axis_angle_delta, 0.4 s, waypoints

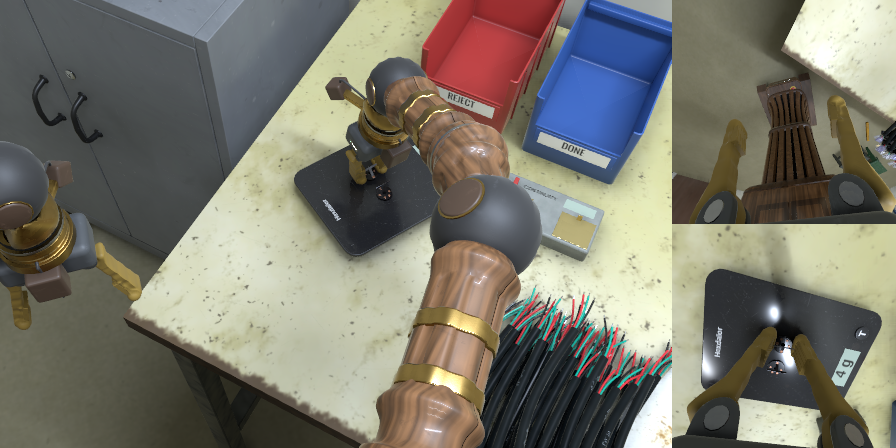R 608 -452 39, 20 6 -98, 27 -96 -1, 20. L 426 -60 193, 0 0 -100, 0 -100 0, 100. Camera 15 -222 897, 51 -15 -85, -29 -96 0

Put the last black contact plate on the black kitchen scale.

right position: 0.0 0.0 -0.4; rotation: -0.89 -0.39 0.22 0.2; gripper: 4.0
left position: 0.0 0.1 0.0
